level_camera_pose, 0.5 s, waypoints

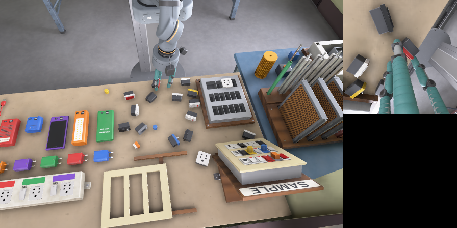R -40 753 586, -12 99 3, -97 -13 21, 52. Base. Camera 773, 0 87 49, 100 -1 0
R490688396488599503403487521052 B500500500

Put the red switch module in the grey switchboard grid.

R493682395494600504402493519043
